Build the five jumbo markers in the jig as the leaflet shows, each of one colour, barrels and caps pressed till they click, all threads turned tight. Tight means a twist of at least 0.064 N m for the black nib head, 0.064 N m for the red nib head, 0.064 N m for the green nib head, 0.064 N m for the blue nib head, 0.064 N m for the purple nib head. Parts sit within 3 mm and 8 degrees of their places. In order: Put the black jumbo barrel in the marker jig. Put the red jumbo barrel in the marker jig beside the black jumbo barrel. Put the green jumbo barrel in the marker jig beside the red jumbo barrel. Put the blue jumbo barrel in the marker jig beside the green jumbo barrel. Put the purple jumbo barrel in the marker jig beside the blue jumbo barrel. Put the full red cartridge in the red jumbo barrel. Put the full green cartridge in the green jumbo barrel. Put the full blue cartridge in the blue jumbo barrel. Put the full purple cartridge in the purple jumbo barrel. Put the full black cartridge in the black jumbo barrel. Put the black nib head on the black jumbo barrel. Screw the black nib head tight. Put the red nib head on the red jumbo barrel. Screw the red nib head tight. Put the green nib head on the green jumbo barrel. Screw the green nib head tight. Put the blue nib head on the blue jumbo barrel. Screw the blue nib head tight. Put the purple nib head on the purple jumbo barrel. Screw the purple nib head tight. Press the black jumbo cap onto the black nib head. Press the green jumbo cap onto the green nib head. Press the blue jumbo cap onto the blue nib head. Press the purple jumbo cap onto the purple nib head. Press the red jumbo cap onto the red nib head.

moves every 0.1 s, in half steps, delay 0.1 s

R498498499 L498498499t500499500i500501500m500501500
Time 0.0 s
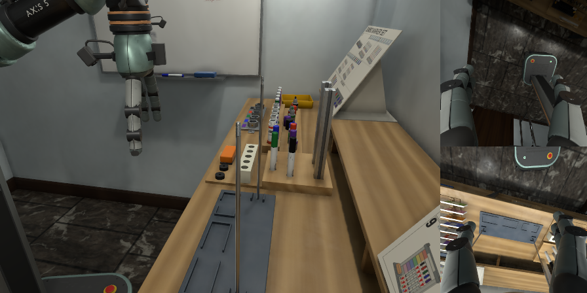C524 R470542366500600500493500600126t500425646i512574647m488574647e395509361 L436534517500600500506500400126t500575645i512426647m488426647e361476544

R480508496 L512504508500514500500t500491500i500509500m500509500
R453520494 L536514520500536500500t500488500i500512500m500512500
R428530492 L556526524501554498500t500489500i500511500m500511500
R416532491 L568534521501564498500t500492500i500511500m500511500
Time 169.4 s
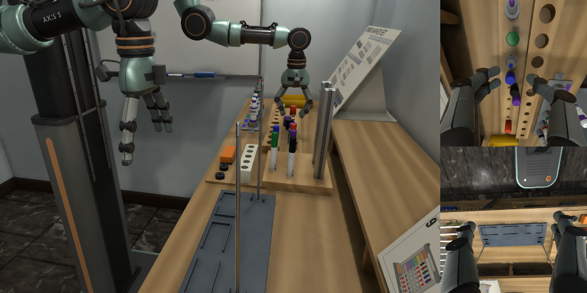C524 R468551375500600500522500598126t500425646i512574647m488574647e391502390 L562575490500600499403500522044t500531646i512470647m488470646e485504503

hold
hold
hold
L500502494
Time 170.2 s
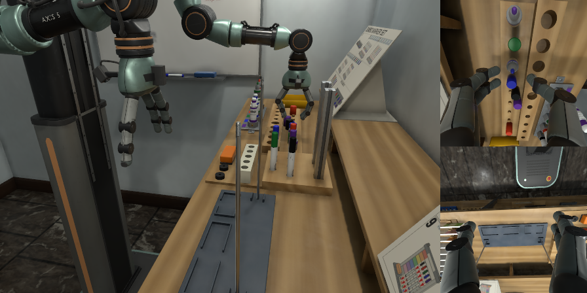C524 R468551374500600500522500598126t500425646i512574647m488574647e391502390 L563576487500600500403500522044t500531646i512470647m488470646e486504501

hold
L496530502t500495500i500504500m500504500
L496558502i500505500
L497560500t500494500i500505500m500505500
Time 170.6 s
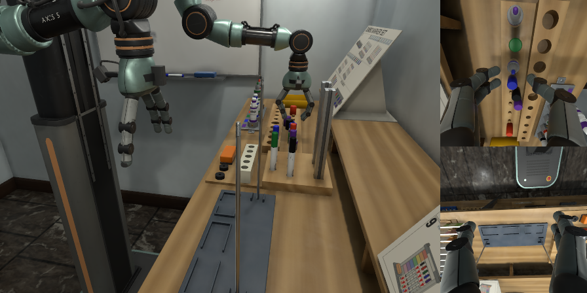C524 R468551374500600500522500598126t500425646i512574647m488574647e391502390 L563579487500600500403500522042t500530646i512470647m488471646e486503501

L500544497t500494500i500505500m500504500
L498526499t500494500i500505500m500504500
L499510502t500494500i500505500m500504500
Lt500494500i500505500m500504500
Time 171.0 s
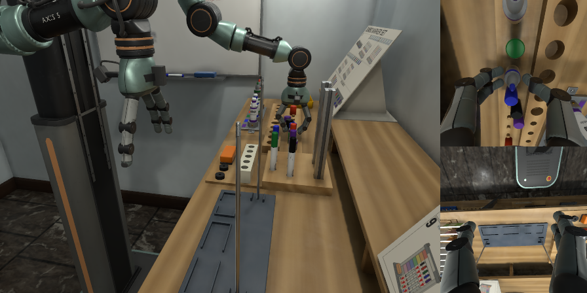C524 R468551374500600500522500598126t500425646i512574647m488574647e391502390 L563589487500600500403500522029t500523646i512477647m488476646e490502499

Lt500494500i500505500m500504500
Lt500494500i500505500m500504500
Lt500500499i500500499m500505500
Lt500496498i500503499m500502499
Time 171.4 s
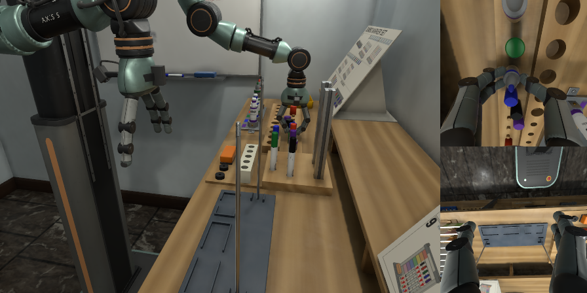C524 R468551374500600500522500598126t500425646i512574647m488574647e391502390 L563590487500600500403500522021t500518646i512480647m488480647e490502499

Lt500492497i500505498m500503499
Lt500490496i500506498m500504498
Lt500493498m500504499
L498494499
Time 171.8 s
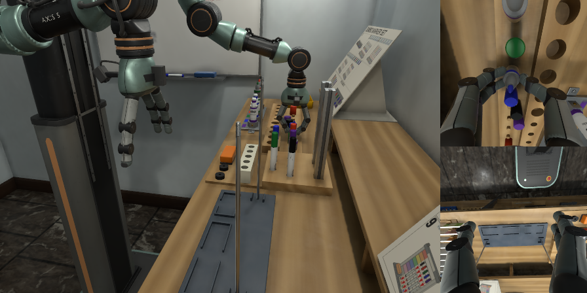C524 R468551374500600500522500598126t500425646i512574647m488574647e391502390 L563590487500600500403500522020t500517645i512480647m488480647e490502499

L498472499
L495450503500494500500
L486440522500456500500
L472440542500416500500t500493497m500505498
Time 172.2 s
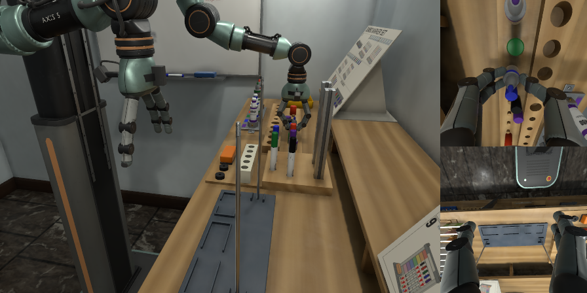C524 R468551374500600500522500598126t500425646i512574647m488574647e391502390 L563585487500600500402500521020t500517646i512480646m488480647e487503500

L464450558500398500500t500492497i500507498m500506498
L459462564499394502500t500491497
L458466569499394502500
L458466569500392503500
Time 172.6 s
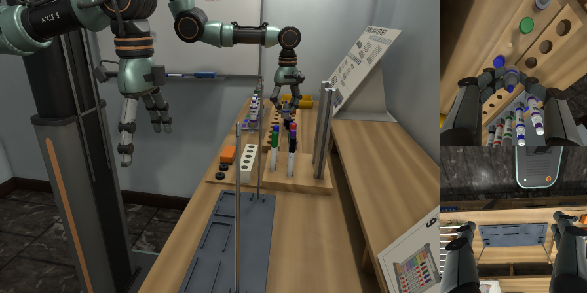C524 R468551374500600500522500598126t500425646i512574647m488574647e391502390 L556574498501600500411500454019t500517645i512480646m488480646e477506511

L458464569500392503500m500506498
L458464569500392500500
L457466566500396500500
L457466566500396500500
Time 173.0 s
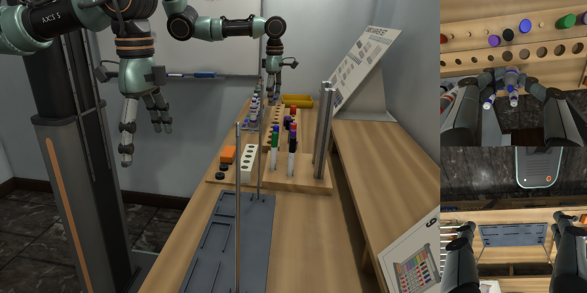C524 R468551374500600500522500598126t500425646i512574647m488574647e391503390 L547567513500600500471500404019t500516646i512480646m488480646e469504528

L461470561500398503500
L465474557500398503500
L471486546500398500500
L477498536500396500500
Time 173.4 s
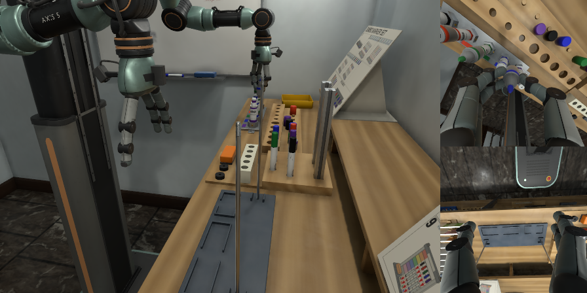C524 R468551374500600500522500598126t500425646i512574647m488574647e391503390 L539560527500600500544500410019t500516646i512480646m488480646e462495547

L483502520500426500500
L492500506
L498498499500494500500
hold
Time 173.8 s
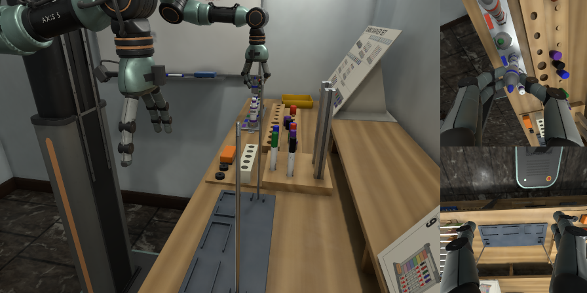C524 R468551374500600500522500598126t500425646i512574647m488574647e391503390 L536560532500600500583500444019t500516646i512480646m488480646e460490553

hold
L500504497
L502512494
L502518494
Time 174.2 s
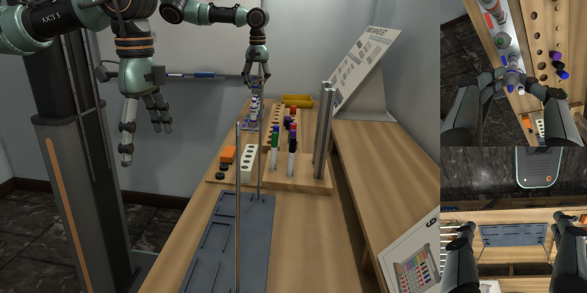C524 R468551374500600500522500598126t500425646i512574647m488574647e391503390 L536561532500600500583500444019t500516646i512480646m488480646e460491553

L500520497500504500500
L498516499500538500500
L498512499500582500500
L497508497501608498500
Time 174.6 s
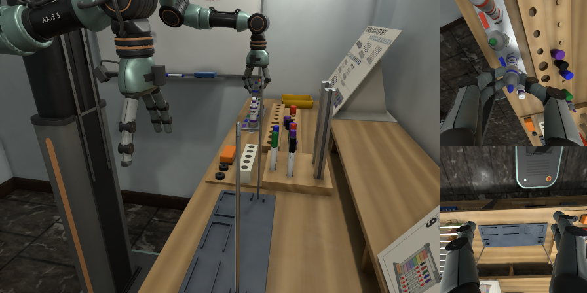C524 R468551374500600500522500598126t500425646i512574647m488574647e391503390 L536565531500600500576500435019t500516646i512480646m488480646e460494549

L497506497501614498500
L496504499500614500500
L497502500498614499500
L498500499498616499500
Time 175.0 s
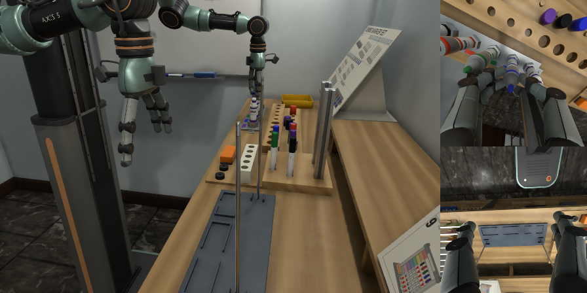C524 R468551374500600500522500598126t500425646i512574647m488574647e391503390 L536567531500600500506500400019t500517646i512480646m488480646e460495548

L499500502500612500500
L499500502500612500500
L499500502500614500500
L497500500500614500500
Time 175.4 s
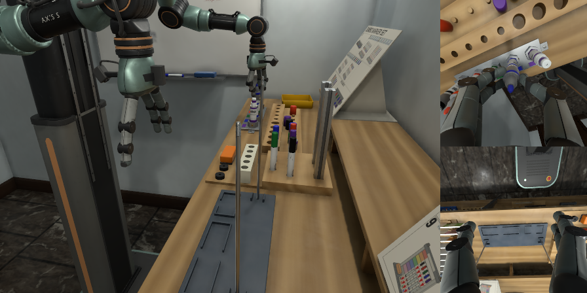C524 R468551374500600500522500598126t500425646i512574647m488574647e391502390 L536567531500600500429500430019t500517646i512480646m488481646e460495548

L497500500498614499500
L499500502498616499500
L499500502500612500500
L500500500500612500500
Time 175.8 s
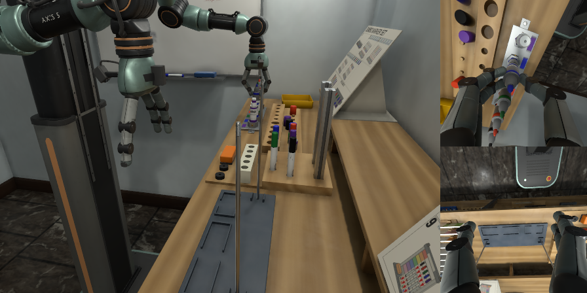C524 R468551374500600500522500598126t500425646i512574647m488574647e391503390 L535567531500600500400500507019t500517646i512480646m488481646e459494549

L498500499500614500500
L498500499500612500500
L498500499500614500500
L500500500498612499500
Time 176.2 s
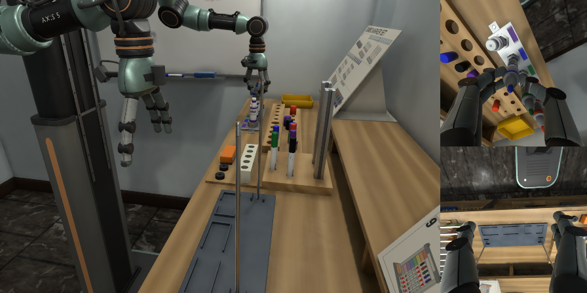C524 R468551374500600500522500598126t500425646i512574647m488574647e391503390 L536567532500600500440500580019t500517646i512480646m488481646e459494549

L498500499498616499500
L498500499500612500500
L498500499500614500500
L500500497500614500500
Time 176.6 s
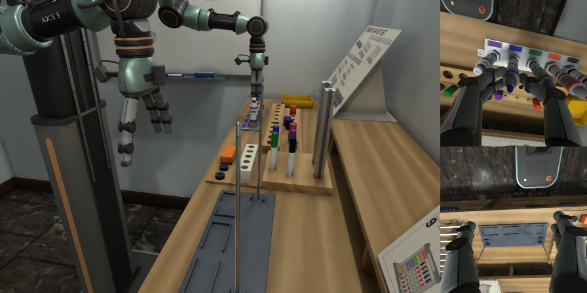C524 R468551374500600500522500598126t500425646i512574647m488574647e391503390 L536567532500600500519500598019t500517646i512480646m488481646e460494549

L500500497501612498500
L498500499498614499500
L498500499498614499500
L498500499500612500500
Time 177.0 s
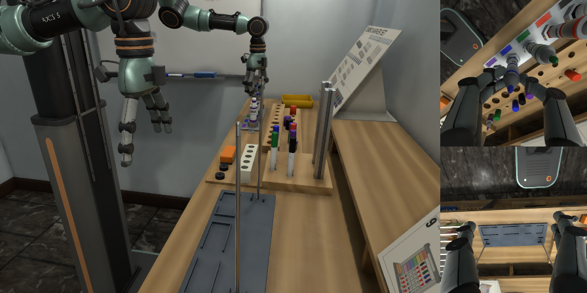C524 R468551374500600500522500598126t500425646i512574647m488574647e391503390 L536568531500600500587500550019t500517646i512480646m488481646e460494548

L498500499501588498500
L497500500500546500500
L497500500
hold
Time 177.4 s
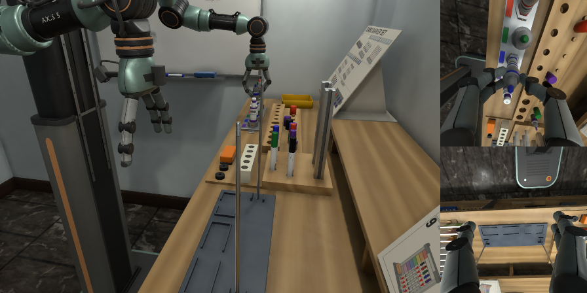C524 R468551374500600500522500598126t500425646i512574647m488574647e391503390 L536568531500600500600500492019t500517646i512480646m488481646e460495548

hold
L498498499500496500500t500496498i500504499m500503499
L497498500500490500500t500501500i500501500m500501500
L499498502501462498500t500501500i500498500m500498500
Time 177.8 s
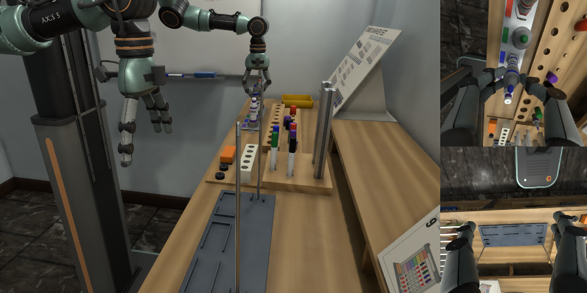C524 R468551374500600500522500598126t500425646i512574647m488574647e391503390 L536568531500600500600500493020t500517646i512480646m488480646e460495548

L500498500501430498500t500502500i500497500m500497500
L498498499500406500500t500503500i500495500m500496500
L497498500500392500500t500503500
L497498500500388500500i500498500m500499500
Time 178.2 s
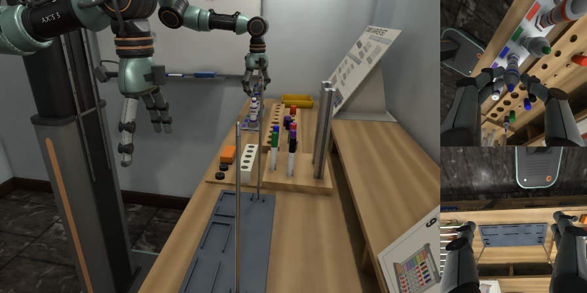C524 R468551374500600500522500598126t500425646i512574647m488574647e391503390 L536568531500600500589500546026t500520646i512477647m488477646e460495548

L497498500500388500500t500504500i500501500m500501500
L497498500500388500500t500503500
L497498500500386500500
L498498499500386500500
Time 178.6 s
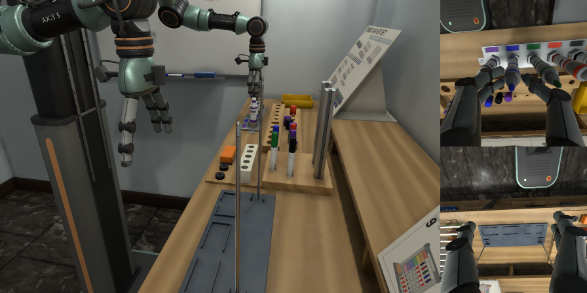C524 R468551374500600500522500598126t500425646i512574647m488574647e391503390 L536568532500600500524500597030t500524646i512477646m488477646e459494549

L498498499500386500500
L497498497499384502500
L496498499499388502500
L496498499502386501500
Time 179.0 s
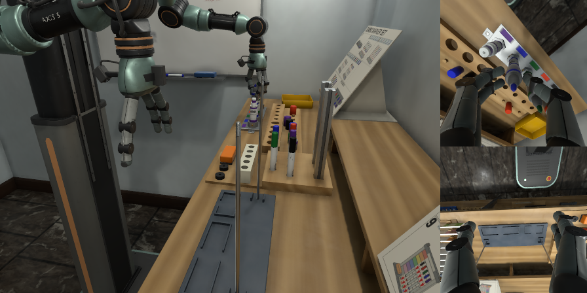C524 R468551374500600500522500598126t500425646i512574647m488574647e391503390 L536568532500600499443501582030t500524646i512477646m488477646e459494549

L497498497502386501500
L500498497500388500500
L498498499500388500500
L498498499500386500500
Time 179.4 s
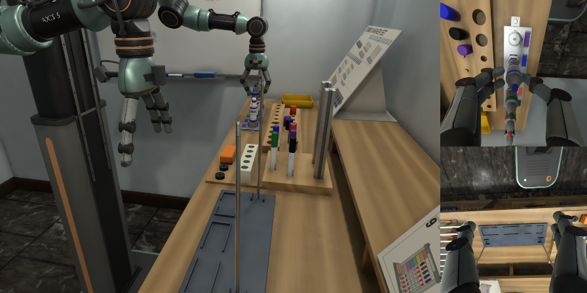C524 R468551374500600500522500598126t500425646i512574647m488574647e391503390 L535568531500600500401500512030t500524646i512477646m488477646e459494548

L497498497500386500500
L498498499500384500500
L500498497502386501500
L500496497502386501500
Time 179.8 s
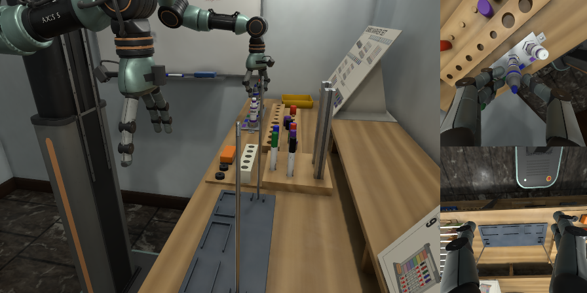C524 R468551374500600500522500598126t500425646i512574647m488574647e391503390 L535568531500600499426500433030t500524646i512477646m488477646e459494549

L498498499500386500500
L498498499500384500500
L498498499500386500500
L500498500502386501500
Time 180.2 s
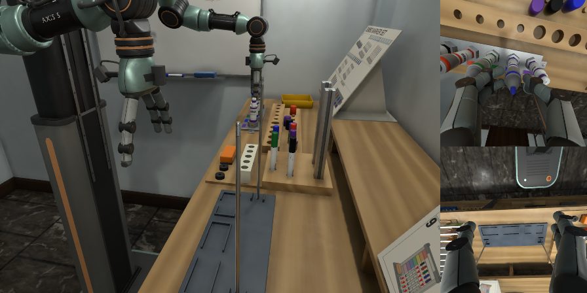C524 R468551374500600500522500598126t500425646i512574647m488574647e391503390 L536568531500600499501499400030t500524646i512477646m488477646e459494548

L500498500502384501500
L500498500500386500500
L498498499501424498500
L498498499500472500500
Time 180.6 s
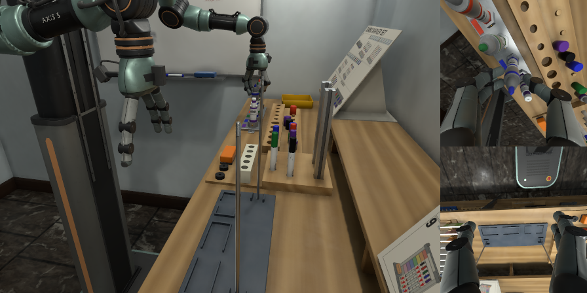C524 R468551374500600500522500598126t500425646i512574647m488574647e391503390 L536568531500600499573500432030t500524646i512477646m488477646e460494548

L498498499500494500500
hold
Lt500497499i500502500m500502500
L498498499500502500500t500494499i500505500m500504500
L498498499500506500500t500495500
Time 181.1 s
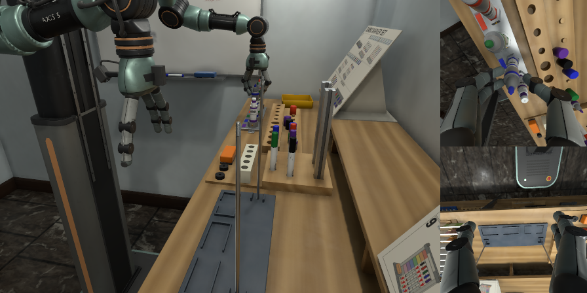C524 R468551374500600500522500598126t500425646i512574647m488574647e391503390 L536568531500600500577500437029t500524646i512477646m488478646e460495548

L498498499500532500500t500496500i500505500m500499500
L497498497500564500500t500501500i500505500
L497498497500588500500i500505500
L496498499500606500500t500497499i500501499m500503500
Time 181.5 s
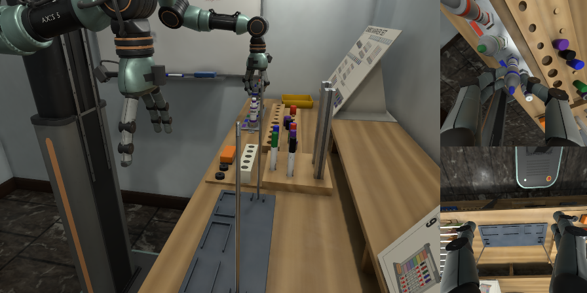C524 R468551374500600500522500598126t500425646i512574647m488574647e391503390 L536568531500600500560500420022t500520646i512482647m488478646e460495548

L498498499498614499500t500493498i500503498m500506499
L498500499498616499500t500490497i500506497m500508498
L497500500501616498500
L497498500501614498500
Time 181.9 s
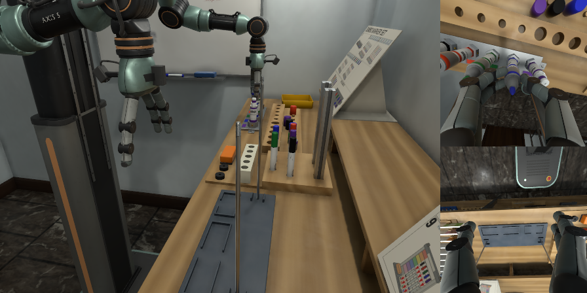C524 R468551374500600500522500598126t500425646i512574647m488574647e391503390 L536568531500600499484499401020t500519645i512483646m488481646e460495548

L497498500500616500500
L497498500500616500500
L497498500498616499500
L499498502498614499500
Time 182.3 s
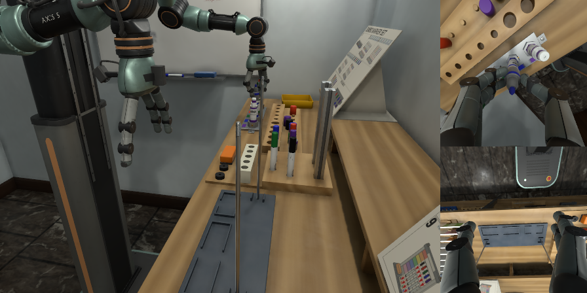C524 R468551374500600500522500598126t500425646i512574647m488574647e391503390 L535568531500600500415500448019t500518645i512483646m488481646e459495548

L499498502500616500500
L500500500500614500500
L500500500500614500500
L500498500500614500500
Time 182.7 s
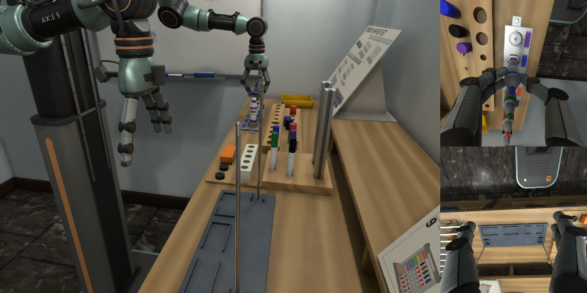C524 R468551374500600500522500598126t500425646i512574647m488574647e391503390 L535568532500600500404500529019t500518645i512483646m488481646e459494548

L500498500500614500500
L500500500498614499500
L498500499498614499500
L498500499500614500500
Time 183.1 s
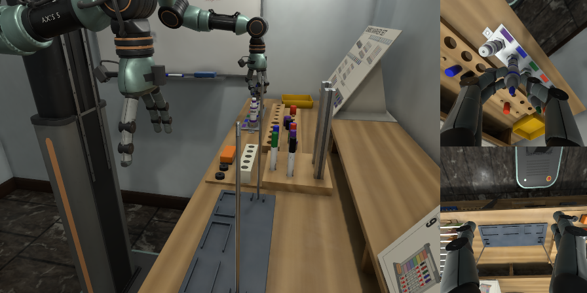C524 R468551374500600500522500598126t500425646i512574647m488574647e391503390 L536568532500600500459500591019t500518645i512483646m488481646e459494548

L500500497500614500500
L500500497500612500500
L500500497498614499500
L500500497498616499500
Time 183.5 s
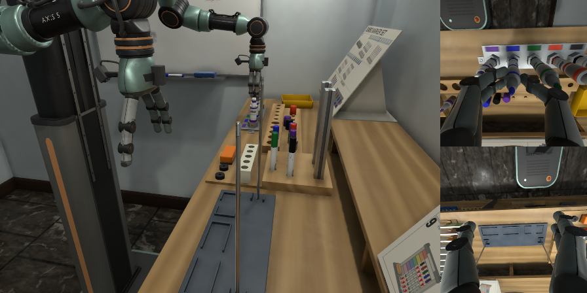C524 R468551374500600500522500598126t500425646i512574647m488574647e391503390 L536568532500600500540500591019t500518645i512483646m488481646e460495548

L498500499501614498500
L498500499501616498500
L497500497500616500500
L497500497500584500500
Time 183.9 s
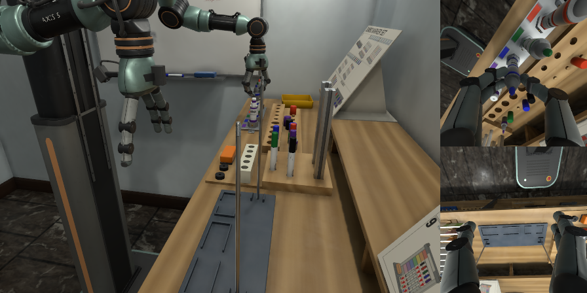C524 R468551374500600500522500598126t500425646i512574647m488574647e391503390 L536568532500600500596500529019t500518645i512483646m488481646e460495548

L498500499500538500500
L498500499
hold
Li500505499
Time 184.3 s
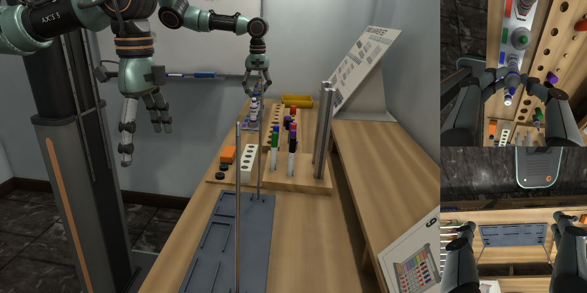C524 R468551374500600500522500598126t500425646i512574647m488574647e391503390 L536568531500600500600500491019t500518645i512483646m488481646e460495548

L498498499t500496499i500502500m500503500
L498496499500494500500t500501500i500499500m500499500
L498496499500474500500t500502500i500499500m500498500
L498498499500442500500t500503500i500497500m500497500
L497498500500414500500
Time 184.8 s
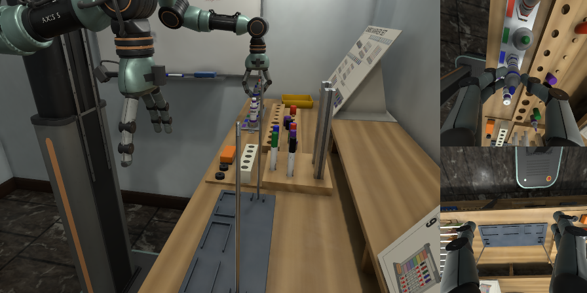C524 R468551374500600500522500598126t500425646i512574647m488574647e391503390 L536568531500600500600500499022t500520645i512482646m488479646e460495548

L497498500500398500500
L497496500500390500500t500501500i500498500m500501500
L499498502500384500500t500502500i500498500m500501500
L499498502500386500500i500498500m500499500
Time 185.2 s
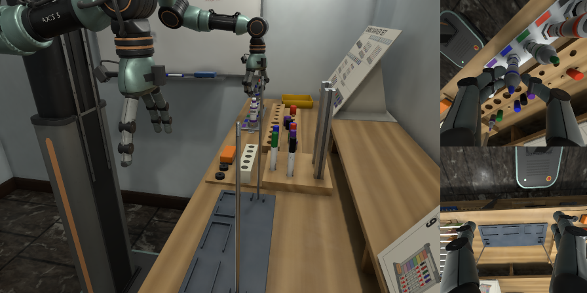C524 R468551374500600500522500598126t500425646i512574647m488574647e391503390 L536568532500600500576500565026t500522645i512479646m488478646e459494548

L498498499502386501500m500499500
L497498497502386501500
L496498499500386500500
L496498499500388500500
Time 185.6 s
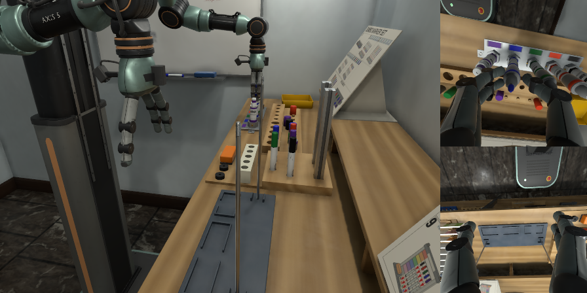C524 R468551374500600500522500598126t500425646i512574647m488574647e391503390 L536568532500600500501500600029t500523645i512478646m488477646e460495548

L497498500500388500500
L498498499500384500500
L497498497500388500500
L497498497500386500500
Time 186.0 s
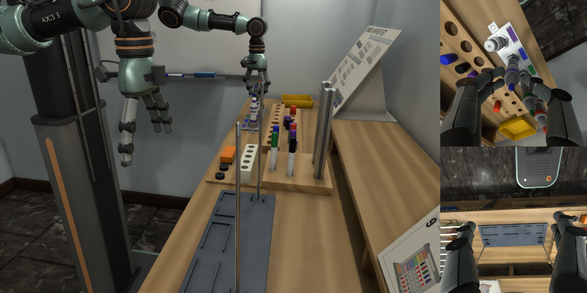C524 R468551374500600500522500598126t500425646i512574647m488574647e391503390 L535568532500600500426500567029t500524645i512478646m488477646e459494549

L498498499502384501500
L500498497502384501500
L498498496500384500500
L497498497500386500500
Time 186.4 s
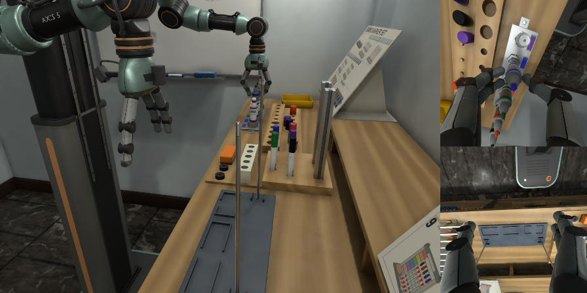C524 R468551374500600500522500598126t500425646i512574647m488574647e391503390 L536568531500600500401500489029t500524645i512478646m488477646e459495548

L498498499500386500500
L498498499500386500500
L498498499500386500500
L500498500500384500500
